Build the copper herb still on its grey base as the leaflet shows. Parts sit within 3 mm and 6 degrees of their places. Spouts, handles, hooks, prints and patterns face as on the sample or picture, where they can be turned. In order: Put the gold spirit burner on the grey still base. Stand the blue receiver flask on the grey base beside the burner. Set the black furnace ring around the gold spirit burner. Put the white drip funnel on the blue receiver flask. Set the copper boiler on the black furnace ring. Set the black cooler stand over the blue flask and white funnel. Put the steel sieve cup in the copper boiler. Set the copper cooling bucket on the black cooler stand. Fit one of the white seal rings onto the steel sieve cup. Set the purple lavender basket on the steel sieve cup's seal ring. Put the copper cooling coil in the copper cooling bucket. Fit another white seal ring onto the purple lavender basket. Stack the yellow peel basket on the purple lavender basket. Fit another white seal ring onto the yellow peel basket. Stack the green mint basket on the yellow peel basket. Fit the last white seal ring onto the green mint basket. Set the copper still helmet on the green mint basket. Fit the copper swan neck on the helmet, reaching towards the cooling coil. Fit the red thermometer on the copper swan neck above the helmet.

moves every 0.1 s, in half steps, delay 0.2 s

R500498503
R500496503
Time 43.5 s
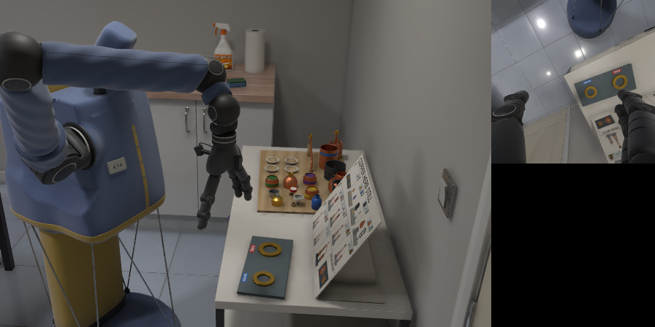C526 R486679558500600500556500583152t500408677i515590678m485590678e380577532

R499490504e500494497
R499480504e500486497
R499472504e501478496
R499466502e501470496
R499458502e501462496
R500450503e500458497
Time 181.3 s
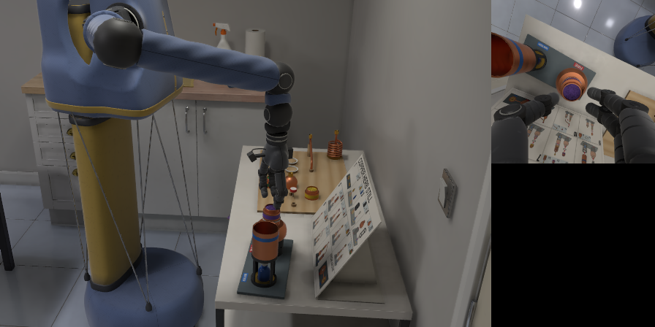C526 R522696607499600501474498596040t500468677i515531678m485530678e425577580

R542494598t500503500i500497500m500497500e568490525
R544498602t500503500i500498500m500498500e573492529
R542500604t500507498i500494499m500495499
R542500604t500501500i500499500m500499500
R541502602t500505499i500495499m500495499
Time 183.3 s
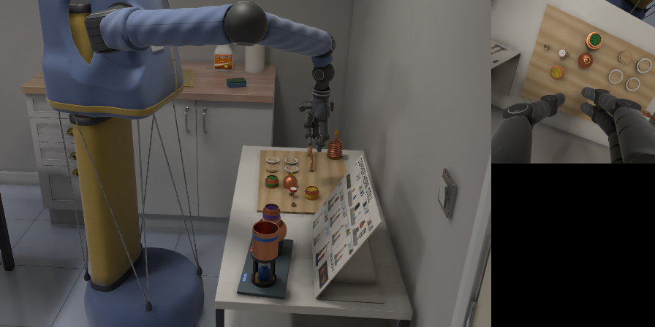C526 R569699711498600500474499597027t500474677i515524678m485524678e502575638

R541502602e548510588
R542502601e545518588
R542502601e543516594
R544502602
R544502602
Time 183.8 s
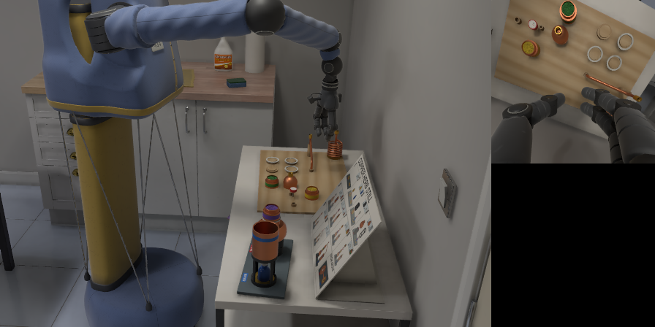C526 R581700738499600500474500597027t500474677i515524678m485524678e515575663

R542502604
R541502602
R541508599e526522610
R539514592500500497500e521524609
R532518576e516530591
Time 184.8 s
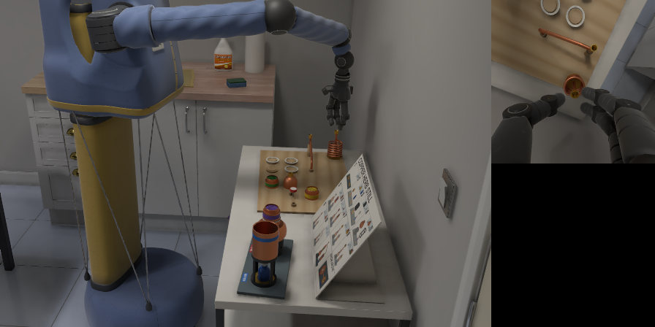C526 R599707777499600500474500597027t500474677i515524678m485524678e525585706

hold
R497498500
hold
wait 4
R497498500
hold
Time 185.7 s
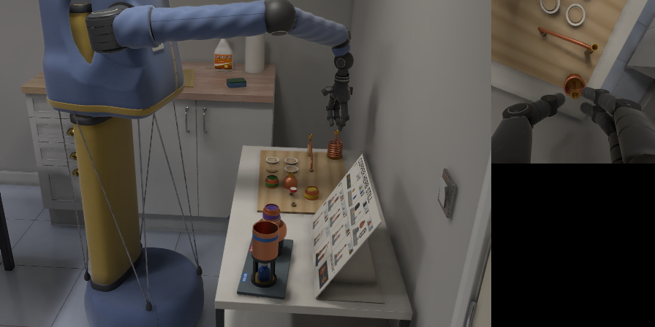C526 R599707776500600500474500597027t500474677i515524678m485524678e525585705

R498498499
hold
R497498500
hold
R497496503
R498494506
R496496507
hold
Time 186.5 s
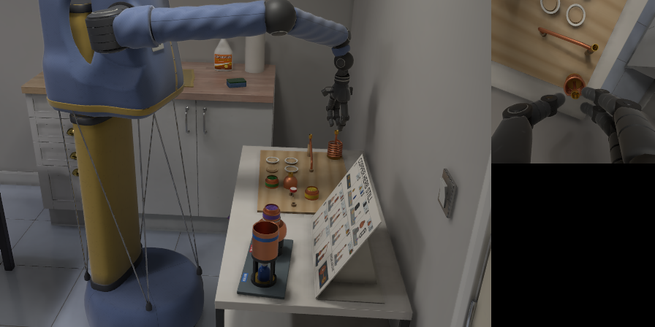C526 R599707777500600500474500597027t500474677i515524678m485524678e525585705

hold
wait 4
R499506502
R498518499
R498528499
R500530500498500499500
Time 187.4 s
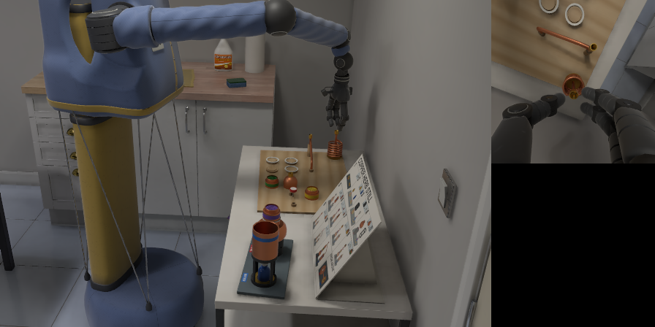C526 R599709777500600500474500597027t500474677i515524678m485524678e525586706

R499524502
R499512502
hold
hold
hold
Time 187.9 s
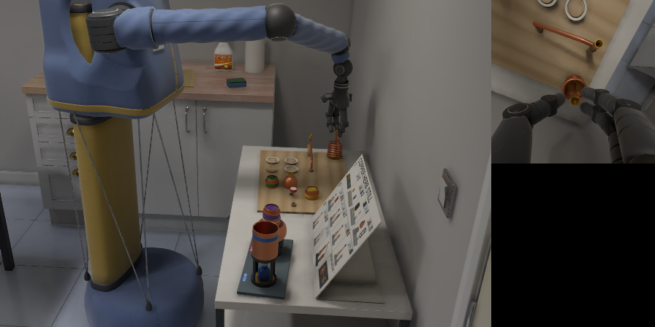C526 R599714777500600499474501597027t500474677i515524678m485524678e526590706

Rt500505500i500495500m500495500
hold
Rt500505500m500494500
Rt500505500i500495500m500494500
Rt500505500i500495500m500494500
Rt500505500i500495500m500494500
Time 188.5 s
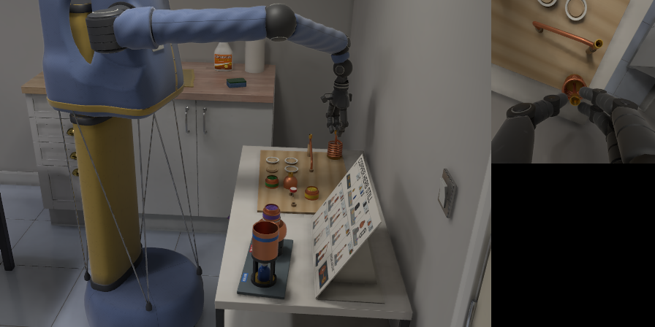C526 R599714777500600499474501597015t500480677i515519678m485518678e526590706

Rt500505500i500495500m500494500
Rt500500499i500495500m500499499
R497498500t500503498i500498499m500496498
Rt500509496i500495497m500492496
Rt500515494i500492496m500488496
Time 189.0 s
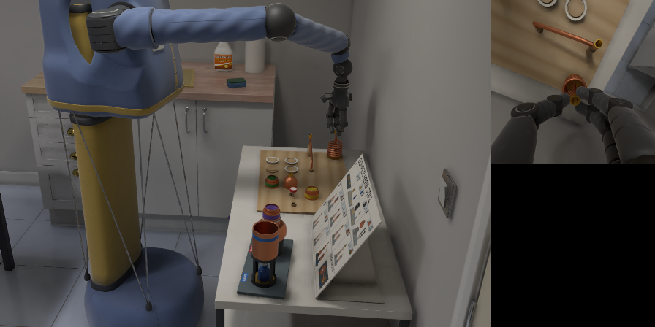C526 R599714777500600499474501597008t500483677i515514678m485514678e526590706

Rt500512496i500493497m500491497
Rm500491497
hold
hold
R499486502
R496472499
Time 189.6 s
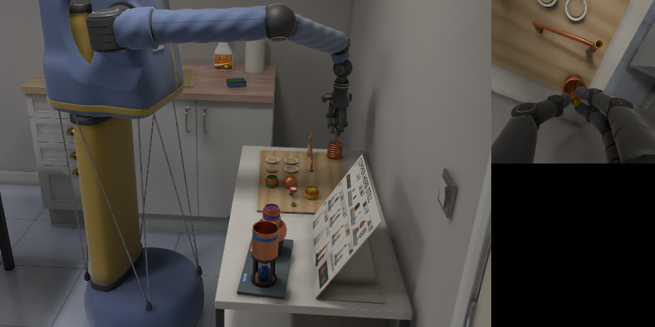C526 R599714777500600499474501597005t500485676i515513677m485514678e526590706

R490450484t500511495i500493497m500490496
R482436463500502500500
R470436434502504501500t500512495i500492497m500488496e488456428
R462446413502508501500t500514494i500490496m500487495e483458410
R459460401500510503500
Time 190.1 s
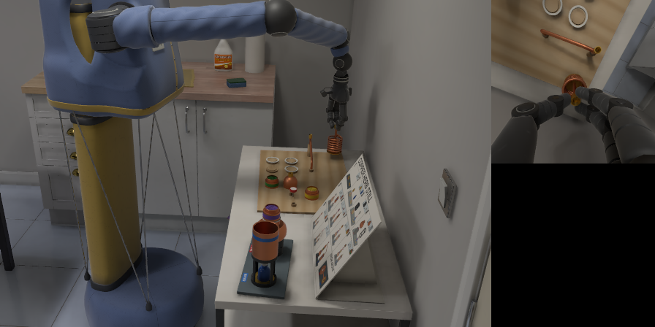C526 R597704772501600499475501597005t500486676i515513677m485514678e524581695

R458470396499512502500
R458476396499516502500
R456476398500518503500
R456476398500520503500e461488399
R456478398499520502500e458466415
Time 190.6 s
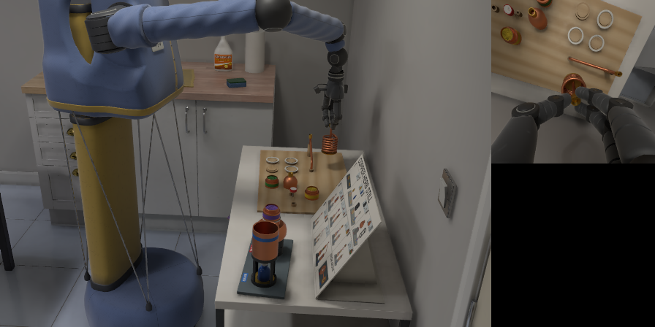C526 R586695745500600500486500599004t500486676i515513677m485514678e516575666

R458478399499522502500e454456422
R458476399499522502500e451466420
R458476399500522500500e448482414
R458476399500522500500e443490413
R458478399500522503500e444496419
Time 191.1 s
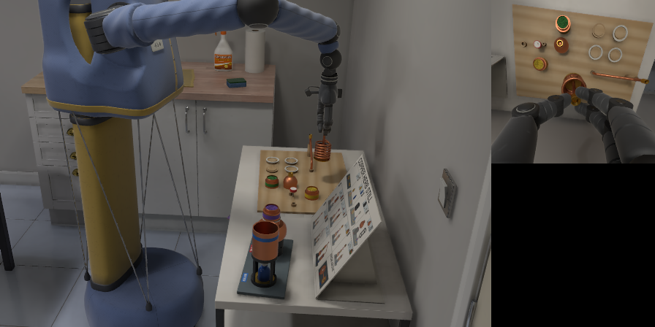C526 R574690717501600500505500600004t500486676i515513677m485514678e502566642

R458478399500522503500e441492424
R458476399499522502500
R457474401499522502500
R458474399499522502500
R458476399499520502500e430496434
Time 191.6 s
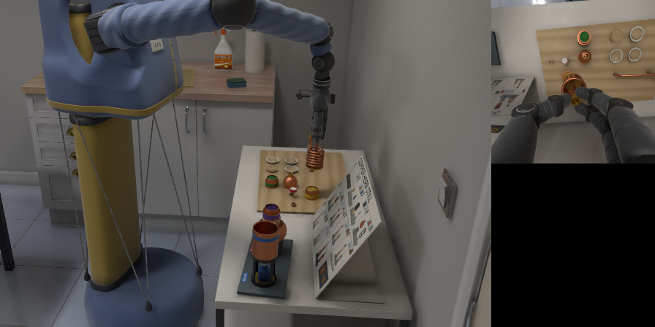C526 R563685689500600500525500597004t500486676i515513677m485514678e485563620

R459476401500520500500e428496437
R459476401500522500500e427496441
R458476399499522502500e427480452
R458476399499522502500e428466461
R458474402499522502500e428478461
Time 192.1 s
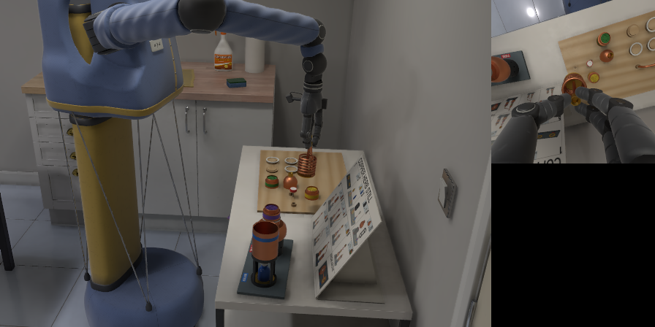C526 R552679662500600501544499590004t500486676i515513677m485514678e464560603

R457474401499522502500e426496457
R456476398499522502500m500486494e426506457
R459476398500522500500e428506461
R459476401498522499500e430506465
R458474402497520500500e433508468
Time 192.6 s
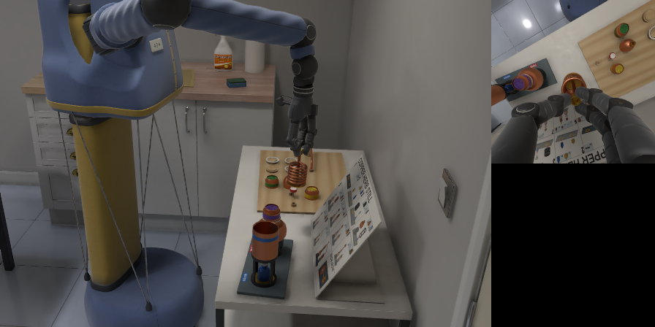C526 R541674634500600501561499579004t500486676i515513677m485513678e443558592

R457474401499520502500e437510472
R458476399499522502500e437510474
R459476401499520502500e440510477
R458474399497518500500e443510480
R457474401497516500500e446510482
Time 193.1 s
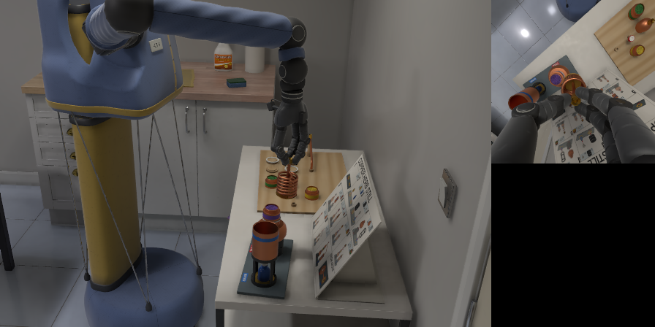C526 R530668607500600501576499565004t500486676i515513677m485513678e424559584

R457474401499514502500e452510485
R459478401499510502500e458510487
R460482403497508500500e464510490
R465490419497506500500e473512492
R472500438e484512494
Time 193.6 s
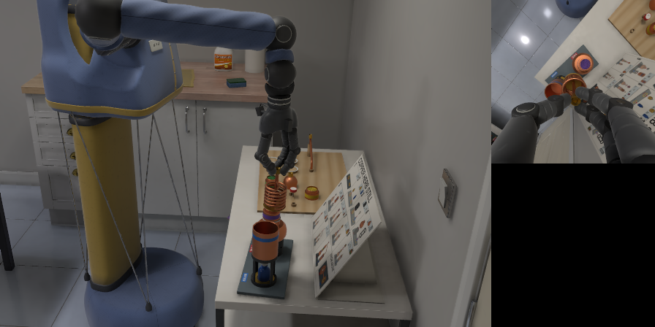C526 R518663579500600501583499555004t500486676i515513677m485513678e410562580

R483512461e493510496
R492518479
R497514495
R497510503
hold
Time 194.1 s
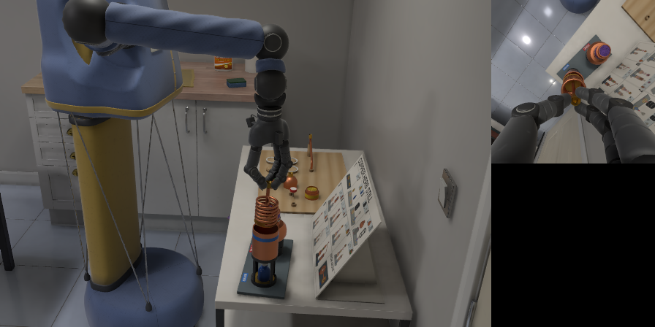C526 R513667566500600501584500554004t500486676i515513677m485513678e407564579

hold
hold
hold
hold
R500496506
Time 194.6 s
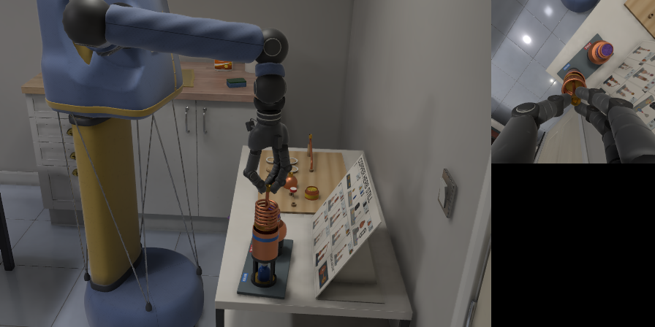C526 R513668566500600500584500554004t500486676i515513677m485513678e407564579

hold
R500494506
hold
hold
R497506503500500497500
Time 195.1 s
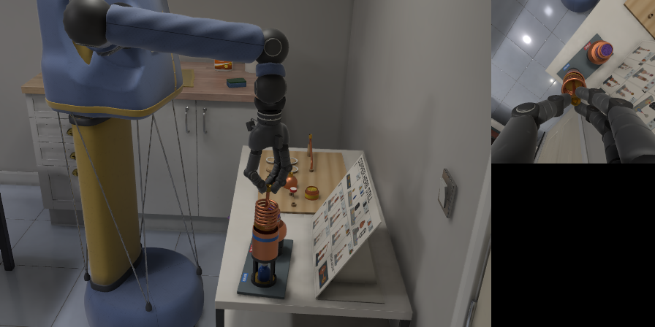C526 R513668567500600500584500554004t500486676i515513677m485513678e407564579

R496518505500500494500
R495530503500500494500
R496536502
R500540503
R500540503
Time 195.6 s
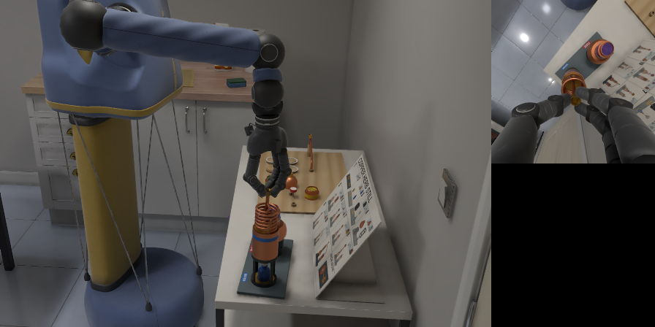C526 R513673567503600500584498554004t500486676i515513677m485513678e405568577

R500538503e510514498
R497538503e511510499
R499538504e510516498
R496536505
R497524503
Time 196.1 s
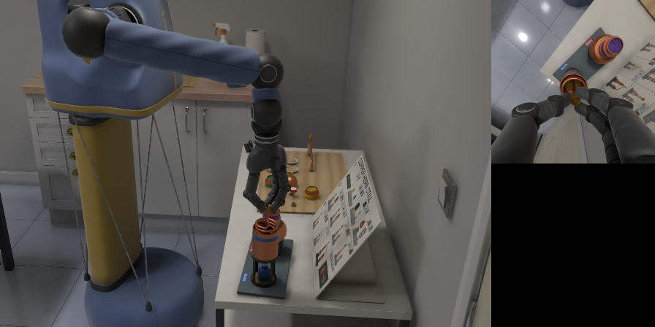C526 R513685566503600500584498554004t500486676i515513677m485513678e407572577

R497512503
R500502503
hold
hold
hold
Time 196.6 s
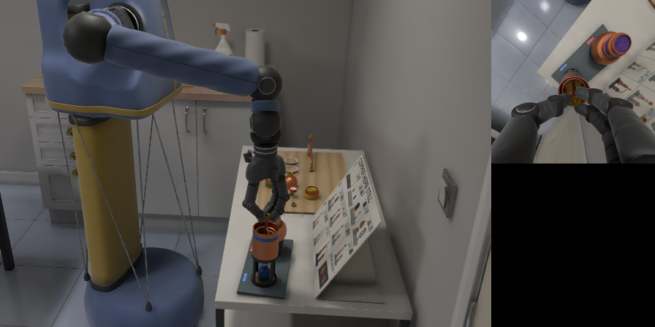C526 R513690567503600500584497554004t500486676i515513677m485513678e407574577

R497504503t500520491i500486495m500482492
R497508503t500521490i500485494m500481491
R497510503t500522489m500480491
R499514502i500484493m500482492
hold
hold
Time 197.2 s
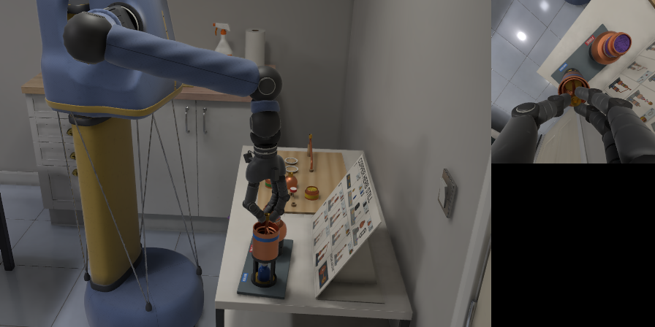C526 R513690567503600500584497554003t500486676i515512677m485512677e407574576

R497506503
R497498503
hold
hold
hold
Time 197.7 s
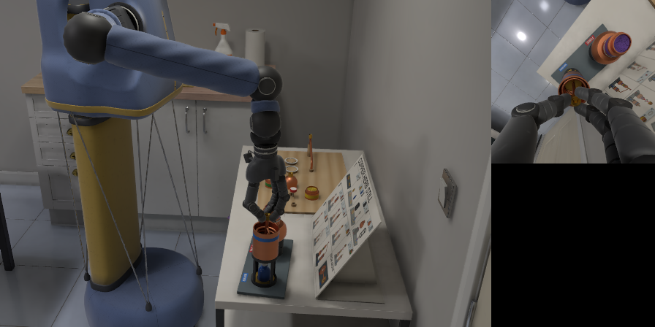C526 R513690566503600500584497554003t500487676i515512677m485512677e407574576

Rt500519491i500487495m500484494
Rt500507496i500497498m500495497
Rt500493500i500508501m500507500
Rt500488501i500512501m500511500
Rt500488502i500512502m500512501
Rt500492501m500508501
Rt500498500i500503500m500503500
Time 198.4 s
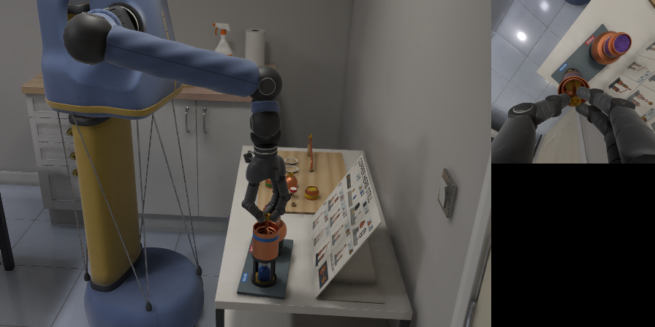C526 R513691566503600500584497554019t500478676i515520678m485520678e407574576

Ri500500499m500499500
Ri500499500m500499500
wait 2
R499484502t500491500i500509500m500509500
R499470504t500483500i500517500m500517500
R499448513t500484500i500517500m500517500
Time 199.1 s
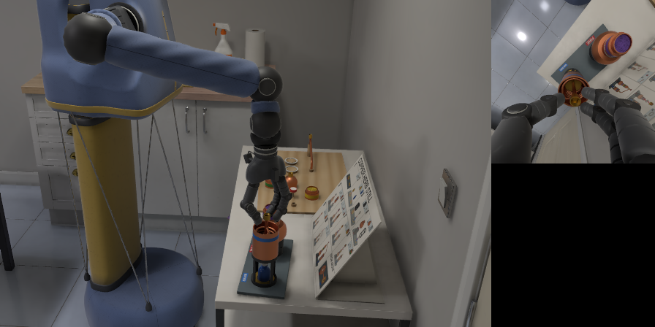C526 R513691566503600500584497554027t500474676i515524678m485524678e407574576

R502438528e500476506
R506458563e506480505
R508490594499500502500e517492505
R510514610499498502500e526500504
R510520613e533504505
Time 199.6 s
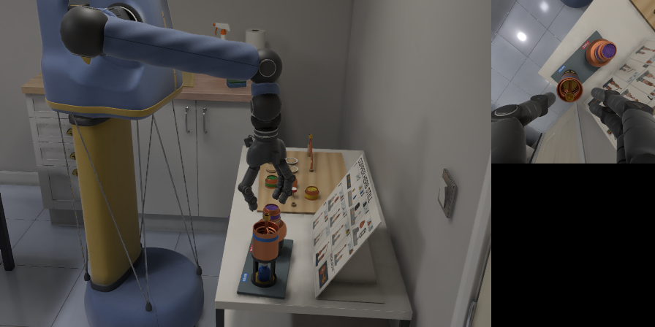C526 R514680573504600500584497554062t500457676i515542678m485542678e406570577

R507522610502496501500e533504505
R507522610502494501500e537502506
R509522611503494500500e543502509
R509520611503496500500e545502510
R507520610502494501500e549504511
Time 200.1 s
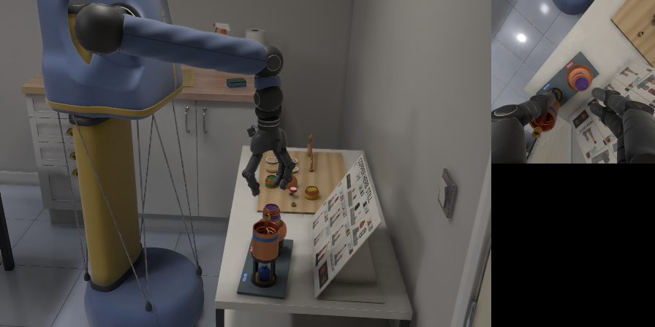C526 R517686604502600499582499557063t500457676i515542678m485542678e417569580

R509522611502494501500e555504513
R509522611502494501500e564504519
R509520609500494500500e562502520
R509520609501494498500e567508524
R507522610503494500500e570510527
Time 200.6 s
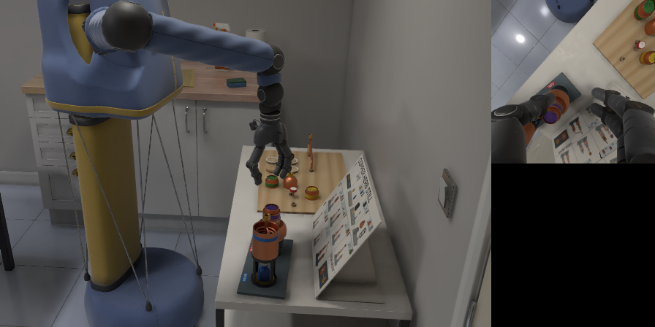C526 R520693633502600499579499561063t500457676i515542678m485542678e434568585

R507522610502494501500e574510531
R509520611502494501500e577510536
R509520611503494500500e576508540
R507520610501494498500e577510543
R507522610500494500500e580514546
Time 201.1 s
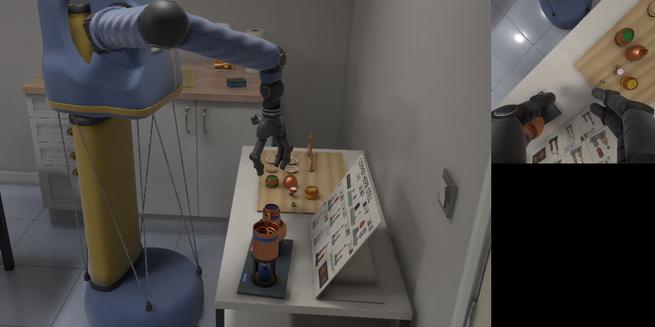C526 R523699662501600499576500565063t500457676i515542678m485542678e455569595

R507520610502494501500e581518553
R509522609502494501500e579518556
R509522609e578520560
R509520609500494500500e578520566
R509520609500494500500e577524570
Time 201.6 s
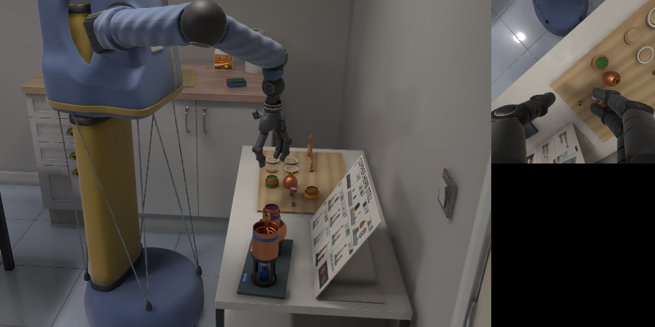C526 R525706691501600499573500569063t500457676i515542678m485542678e478572611

R507522610503494500500e571522573
R507522610503494500500e567524572
R509520609500494500500e568528581
R510522610500494500500e565530584
R510522610501494498500e560528587
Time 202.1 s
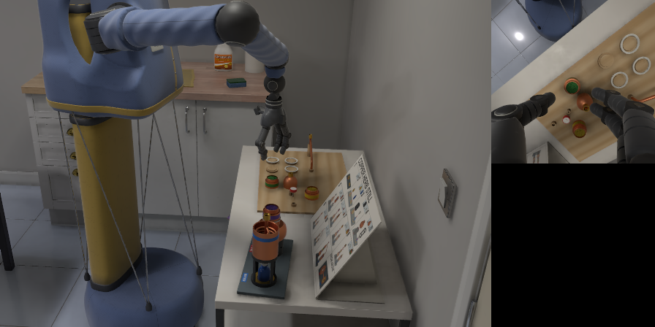C526 R528712719500600500569500572063t500457676i515542678m485542678e499577633

R509520609501496498500e554528584
R506520609500496500500e551530587
R507524607500496500500e547532589
R508536600e541540584
R507548586501498498500e533548572
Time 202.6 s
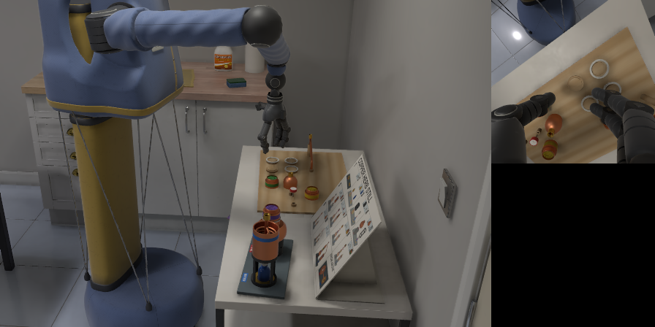C526 R531718748500600499566501575063t500457676i515542678m485542678e514584659

R505552558e522548548
R501552530e511544523
R499538510
R500518503
R499504502
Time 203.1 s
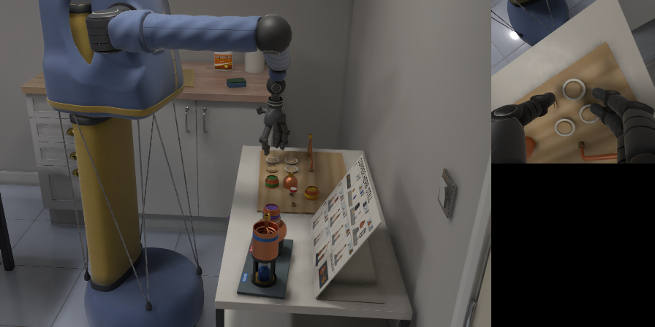C526 R533731764500600499565501576063t500457676i515542678m485542678e520595672

hold
hold
hold
hold
hold
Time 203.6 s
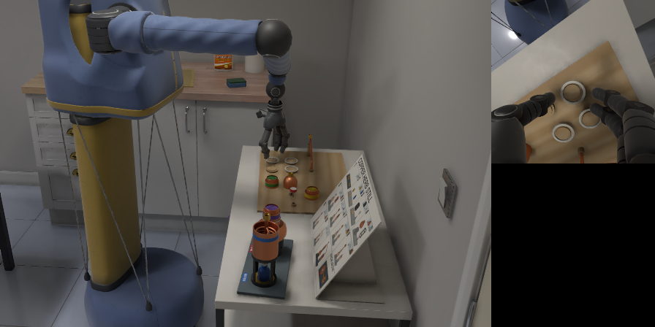C526 R533733764500600500565500576063t500457676i515542678m485542678e520596671

hold
hold
hold
R499500502
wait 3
R497508500
R497518500
R497526503
R499528504
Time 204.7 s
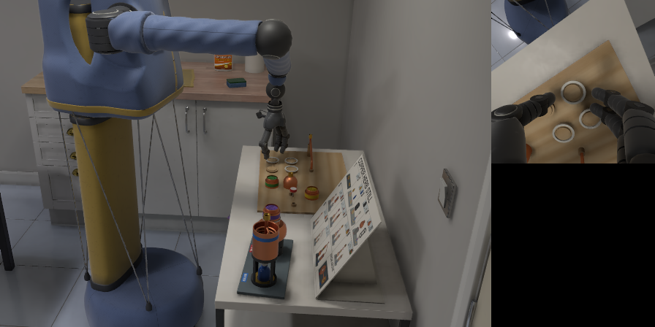C526 R533734764500600500565500576063t500457676i515542678m485542678e520597671

R499522502
R499512502
R499504502500500500500
hold
hold
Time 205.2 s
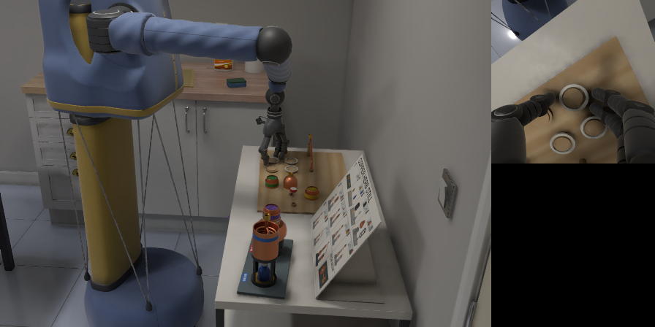C526 R533740764500600500565500576063t500457676i515542678m485542678e520601672

Rt500504500i500495500m500496500
Rt500505500m500495500
Rt500505500i500495500m500495500
Rt500505500i500494500m500495500
Rt500505500i500494500m500495500
Rt500505500i500494500m500495500
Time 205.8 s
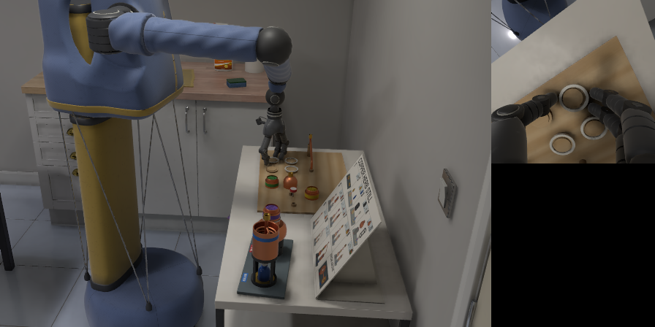C526 R533740764500600500565500576054t500461677i515538678m485538678e520601672

Rt500501500i500499500m500495500
Rt500501499i500498499m500499499
Rt500503499i500497499m500498499
Rt500504499
hold
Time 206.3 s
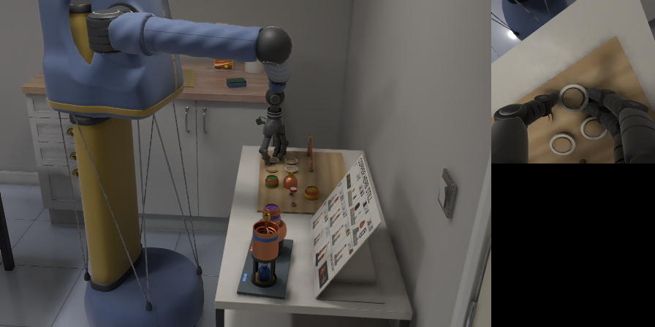C526 R533740764500600500565500576047t500464676i515534678m485534678e520601672

hold
R499488502
R499474502
R497454497e497464492
R496438489e493450483
R496422465500498500500e482440457
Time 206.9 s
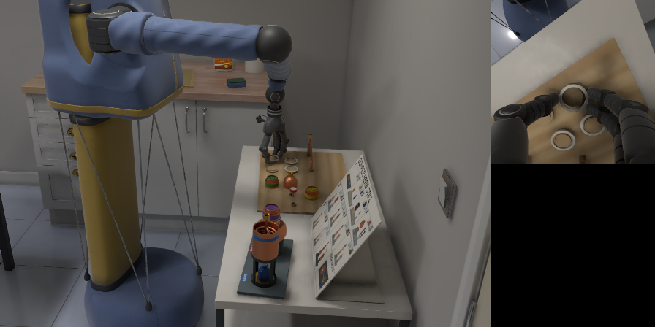C526 R532735763500600500565500576047t500464676i515534678m485534678e520598671

R495420439e470440431
R492432416499496502500e460448412
R494448401499496502500e454456407
R492468394499496502500e450468406
R493476393499494502500e446474407
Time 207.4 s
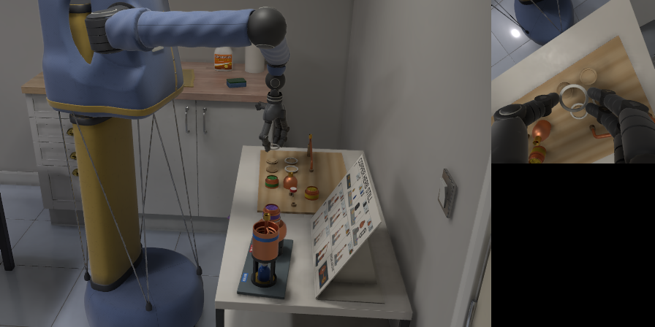C526 R531717746501600500563500578047t500464676i515534678m485534678e512582653

R491480391499494502500e440480405
R491478391499494502500e436478409
R491476391500494500500e430476412
R491478391500494500500e426478414
R491478391499494502500
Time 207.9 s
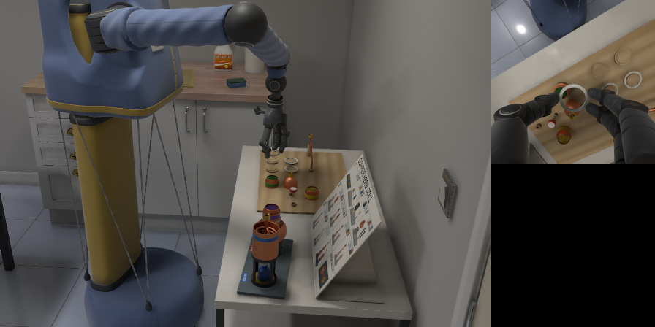C526 R529712716500600500558500581047t500464676i515534678m485534678e495575628

R491478391497494500500
R491478391497494500500e420486424
R491478391498494499500e417486430
R493478390498494499500e416488435
R491478391499494502500e420488443
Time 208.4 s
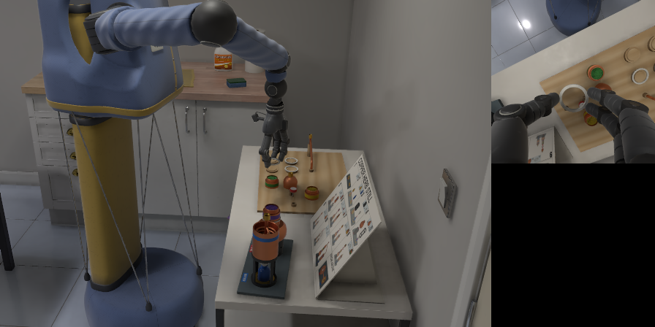C526 R527706686501600500554499584047t500464676i515534678m485534678e473571607

R491476391499494502500e420490449
R491478391497494500500e420492451
R491478391e422494456
R491478391497496500500e425500458
R494476391498494499500e428502464
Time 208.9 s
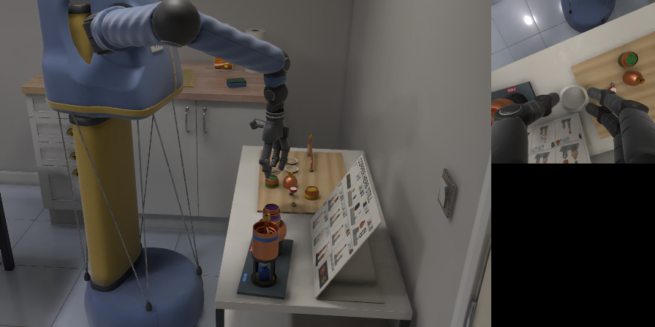C526 R524701656500600500549500587047t500464676i515534678m485534678e451567593

R491478391500494500500e431500469
R491478391499494502500e434498472
R491476391497494500500e440500477
R491480391e442502478
R492484394497498500500e452508482
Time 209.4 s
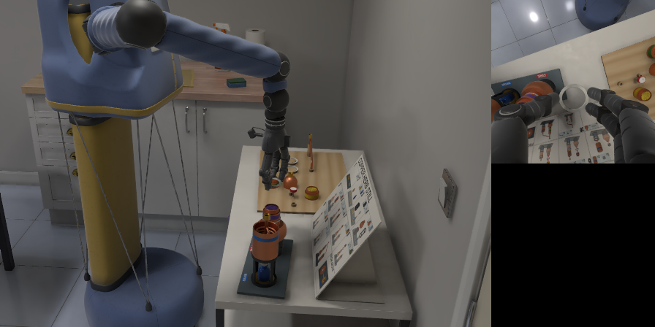C526 R522696626500600501544499590047t500464676i515534678m485534678e432567585

R493492411e462506485
R496500432e475512489
R497512458e488528489
R497520479e494540489
R498520493
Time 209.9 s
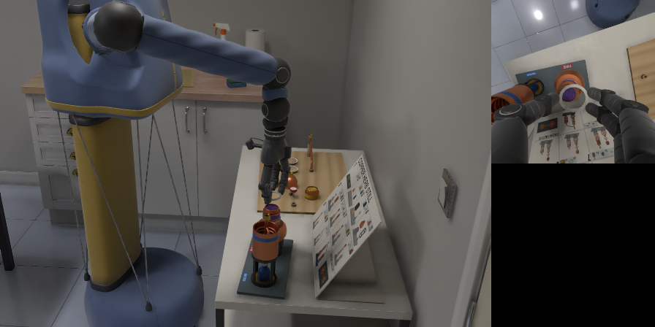C526 R520696604500600500543500590047t500464676i515534678m485534678e423570581

R498512499
R499504504
hold
hold
hold
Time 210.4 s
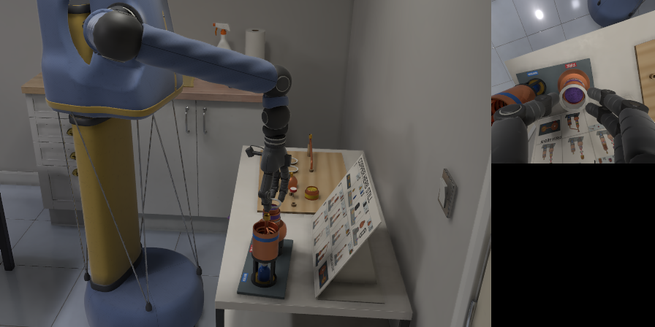C526 R520700603500600500543500590047t500464676i515534678m485534678e423573580

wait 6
R499494504
hold
hold
R499498502
hold
R499504502
R497512503
